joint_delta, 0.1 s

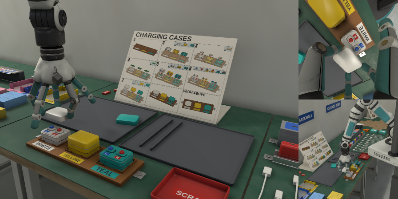R joints -46 37 124 0 18 -66, 348 294 83, 0 0 -100, -37 93 0, 72, tips 0 -43 146, 102 -34 138, 26 36 146, -26 36 147, -102 -33 138. Torso joints 781. Base. Camera 136 -395 370, 57 74 -35, 79 -61 2

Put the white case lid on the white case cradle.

R502489547499467498485t500504499i500500500m498497499r502497499l500500500 B500500500
